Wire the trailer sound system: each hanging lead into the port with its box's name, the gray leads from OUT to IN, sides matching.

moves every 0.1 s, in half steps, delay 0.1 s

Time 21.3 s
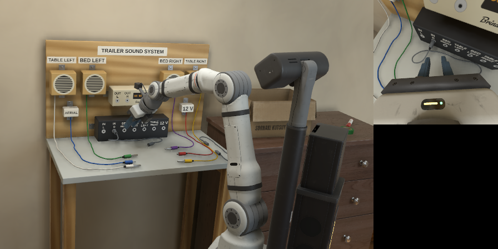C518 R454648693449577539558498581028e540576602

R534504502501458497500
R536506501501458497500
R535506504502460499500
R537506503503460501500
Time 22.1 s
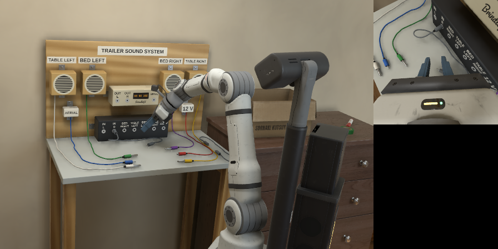C518 R468650695436577506504496600028e544578611

R539506503503460503500
R535508504501460502500
R527512506501460504500
R518516511500460506500
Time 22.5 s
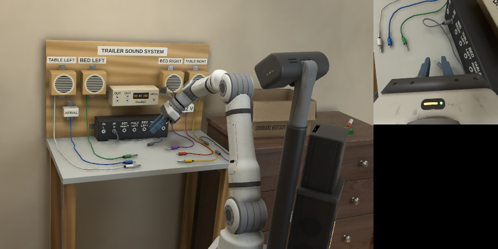C518 R475651695435575489476494597028e545581618

R507522515498466507500
R497522516498470507500
R493518513497478505500
R495514510499484504500
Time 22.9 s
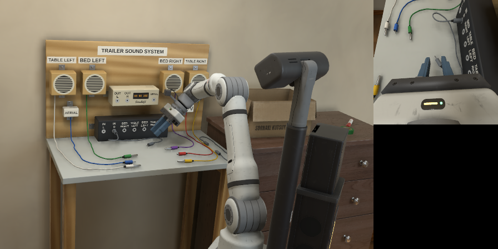C518 R477654698437572472454493588028e543587630

R497508505499492503500
hold
hold
hold
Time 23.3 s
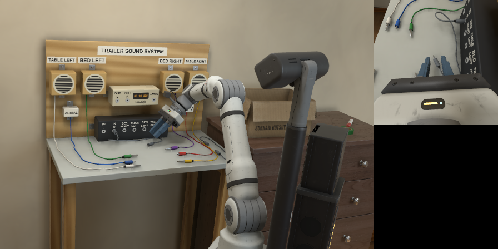C518 R477656699437570467447493585028e542590634

R496512501
R495528504
R492538502
R494538502
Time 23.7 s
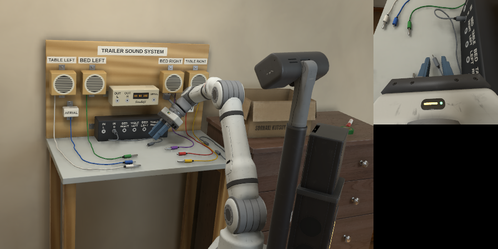C518 R476660700437570467447493585028e541591635

R496530499
R499524498
R499512498
hold
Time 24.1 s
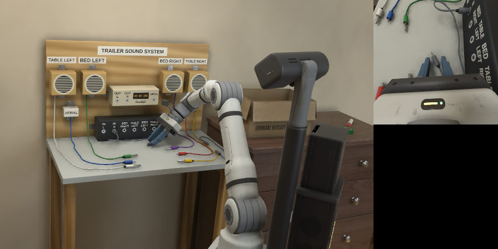C518 R475666699437570467447493585028e540592637

hold
hold
R502498499500500500472
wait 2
R500500500
hold
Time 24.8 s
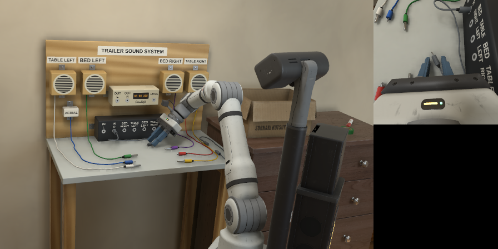C518 R475666699437570467447493585028e540592637

hold
hold
hold
hold
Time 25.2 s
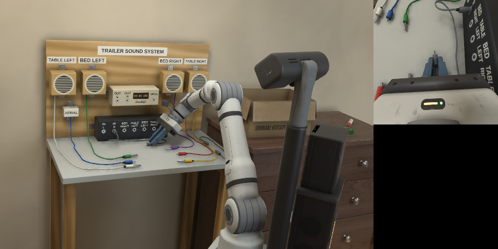C518 R475666700437570467447493585012e540592637

hold
R500498500
R500482500500508500500
R499460498500516500500
R499440496500526500500
R494436495500534500500
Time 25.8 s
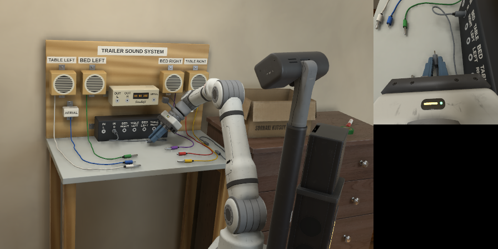C518 R475661699435571471454493588012e541590634

R487444493498538501500
R482454491498538501500
R481464491498538501500
R480468490498540501500
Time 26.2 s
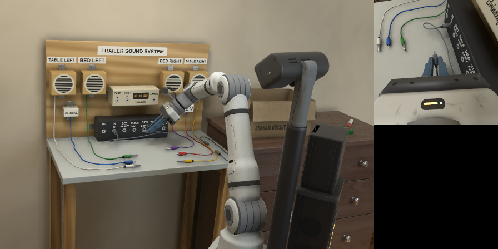C518 R473650698430570488478494597012e544583623

R480470490498540501500
R478470490498538501500
R480470490498538501500
R480470490497538499500
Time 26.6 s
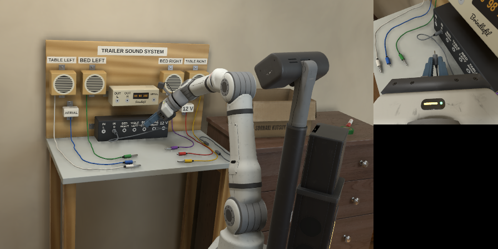C518 R468644696429570507505496600012e546578612

R482470489497540499500
R481470491498540501500
R482470489498540501500
R482470489498538501500
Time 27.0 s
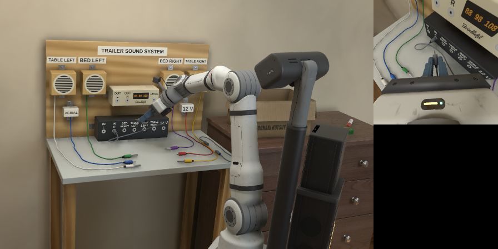C518 R465639694434571525532497595012e547575602

R484470488500538500500
R484472488498538501500
R483472486499540503500
R482472489499540503500
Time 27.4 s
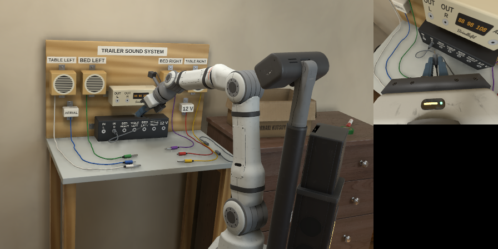C518 R461633692443571541556498583012e549573595

R483470486499540503500
R484470490496538501500
R483474499498538501500
R483480514498538501500
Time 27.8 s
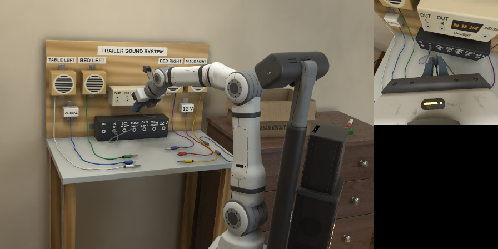C518 R458627689455571554576499565012e548573591

R482488529499534503500
R485494538499530503500
R487500538501522502500
R489500531501516502500
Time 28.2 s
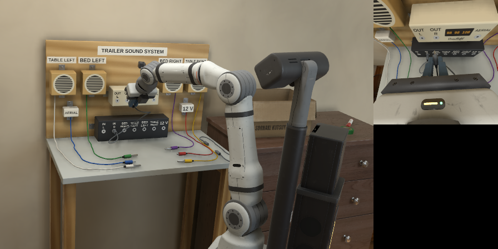C518 R455625695468571562589500546012e542574595

R495498516501510502500
R500500506500504500500
hold
hold
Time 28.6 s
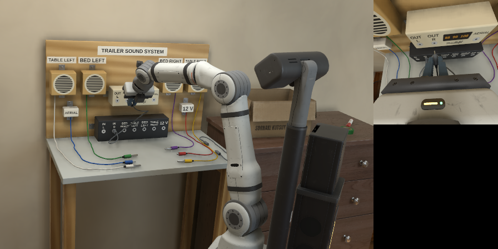C518 R453625698471571564591500541012e539575598

hold
R497496509497506499500
R493492517497510499500
R490496520
R493498517500504500500
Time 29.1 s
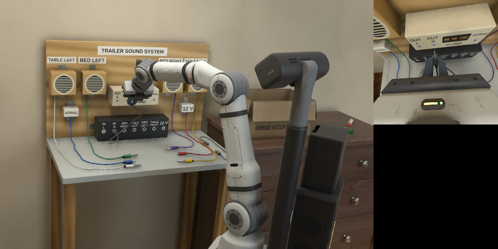C518 R453624700474572564593500538012e537576600

R494498514
R493500513
R495498510
R499500509
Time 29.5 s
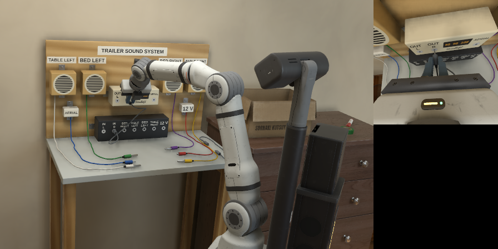C518 R451624703475572565593500536012e534577602

R498500507
hold
hold
hold
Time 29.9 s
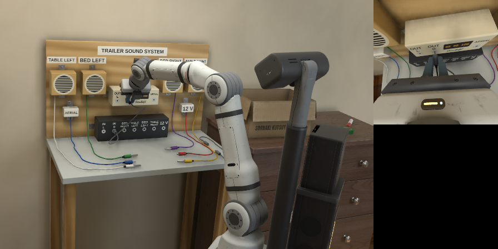C518 R451624704475572565593500536012e534578603

R498500507
R494500514
R493500519
R492500521
R493500523
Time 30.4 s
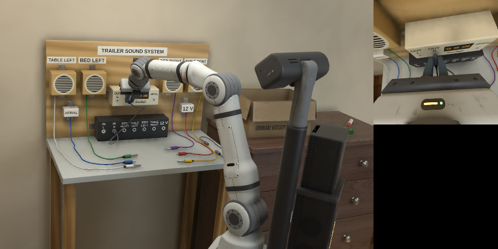C518 R450624705475573564593500536012e532579604

R491500526
R491502526
R493502525
hold
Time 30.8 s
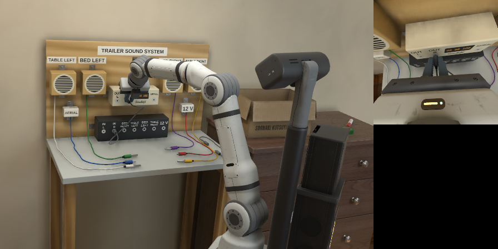C518 R449624706475574563593500537012e531579606

hold
hold
hold
R499500509
R499500504
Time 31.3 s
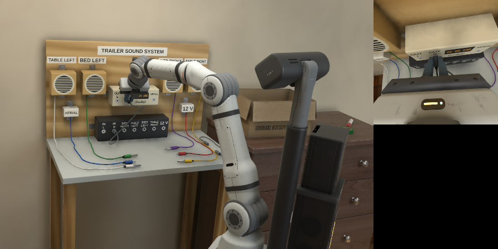C518 R449624707475573564593500536012e531580606

R502500499
R505500494
hold
hold
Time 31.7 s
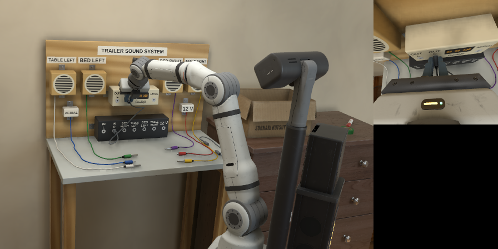C518 R449624707474571565593500537012e532579605

hold
R505500494497500499514
hold
hold
hold
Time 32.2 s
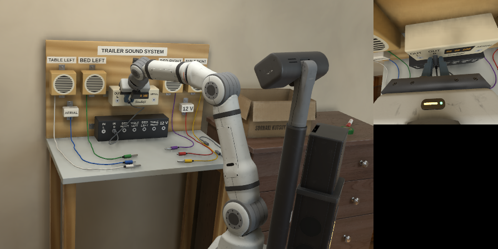C518 R450624706474572565593500537020e532579605

hold
hold
R500498500
hold
R505494488
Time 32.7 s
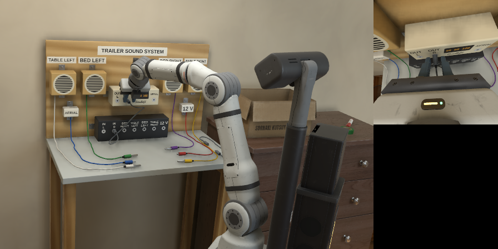C518 R450624706475572565593500537026e532579605

R515488468500502500500
R526478437500506500500
R538472413500512500500
R536480407500520500500
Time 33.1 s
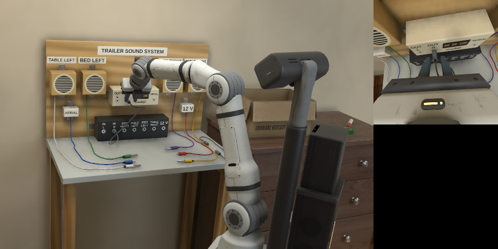C518 R452622700476572565594500535026e536577600

R526500421500530500500
R509524441500538500500
R500538458500542500500
R496542468500542500500
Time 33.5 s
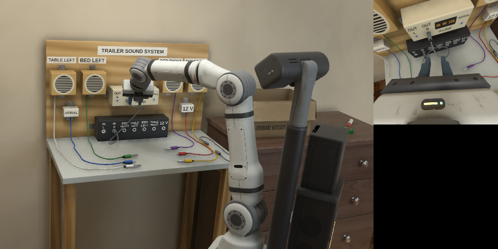C518 R458621684488571569599500517026e541574591

R495544472499542498500
R493544471500542500500
R493544471500542500500
R495544470500542500500
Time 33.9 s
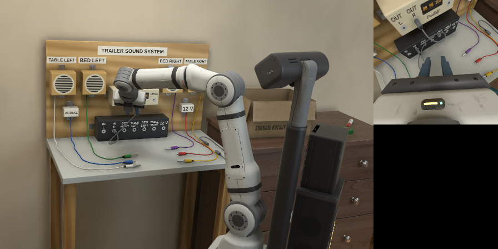C518 R457630678509571570599500488026e533576593

R494542468498542501500
R494542468498542501500
R496542468500542500500
R494544468499542498500
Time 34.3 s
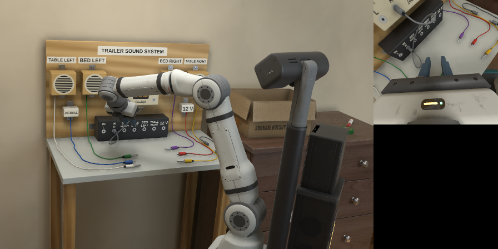C518 R456638672528571564591500459026e523580596

R494542466500540500500
R494544468500540500500
R497542470500540500500
R497540476499538498500
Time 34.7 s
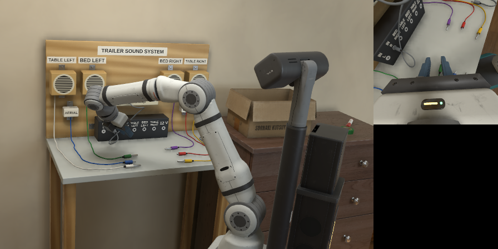C518 R455647665546571554576500435026e512585598

R499536484499534498500
R501530491500528500500
R503524497500522500500
R501516497500514500500
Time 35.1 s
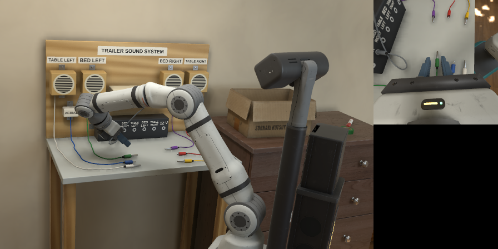C518 R455654661558570542558500419026e504591602

hold
hold
hold
hold
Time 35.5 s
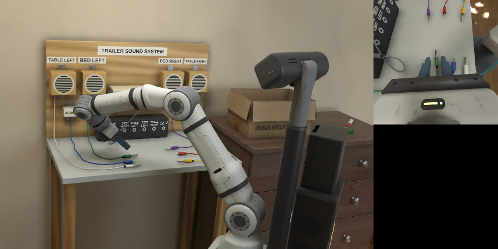C518 R455656661560570538553500415026e503593603

R505514503
R508528504
R508540504498502501500
R508538504
R505534503
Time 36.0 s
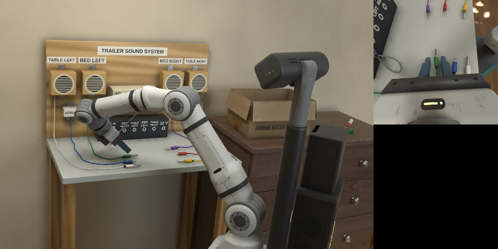C518 R456661662560571537553500415026e502593604

R504524501
R502512499
hold
hold
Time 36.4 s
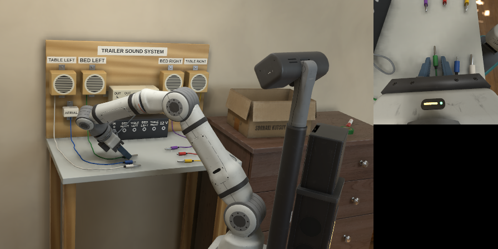C518 R457666662560571537553499415026e502594605

R500500500
hold
R500500500500500500474
hold
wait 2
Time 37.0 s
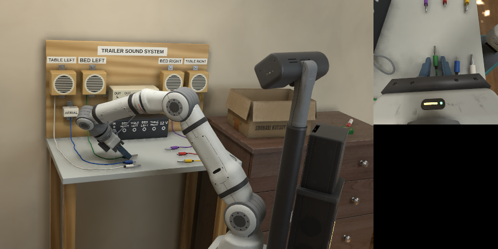C518 R457666662560571537553500415020e502594605

hold
hold
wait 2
R500486500500496500500
R499466503500488500500
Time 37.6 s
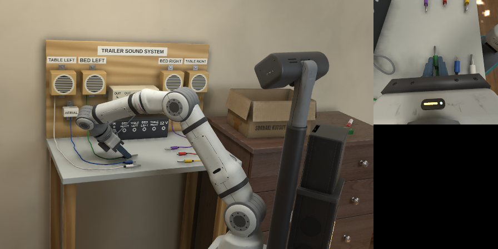C518 R457666662560571537553499415012e502594605

R502446508501478502500
R507440515500470500500
R513448523502464499500
R519468534502462499500
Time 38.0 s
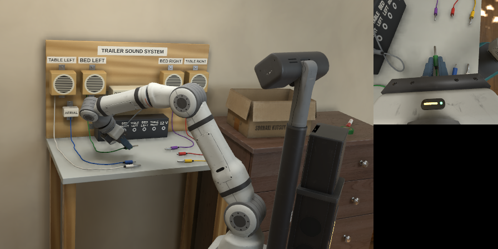C518 R458656664553571546566500425012e507590602

R525486540500460500500
R526492542500460500500
R525494540500460500500
R526492542501462502500
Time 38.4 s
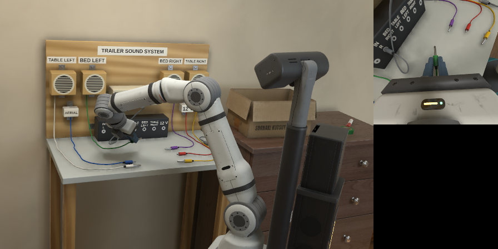C518 R462653672539571559584500446012e517583599

R526494542500462500500
R525492540500460500500
R525494540500460500500
R525492540501460502500
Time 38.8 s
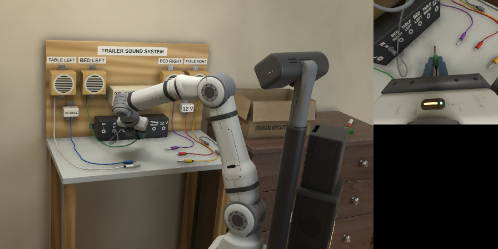C518 R467652681521571567596500471012e528578597

R525494538500462500500
R525492538500462500500
R525494538500462500500
R526492538500460500500
